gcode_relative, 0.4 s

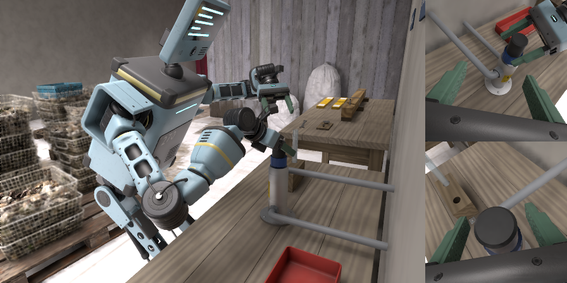R 533 -51 246, 49 63 -60, 79 -61 1, 74. L 501 86 341, 39 -72 -57, -88 -47 -1, 75. Base. Camera 659 -931 566, -37 88 -31, 93 37 -5

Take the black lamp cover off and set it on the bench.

T1 G91 G1 X0.1 Y0.3 Z-0.3 A0.0 B0.0 C0.0 S36.6
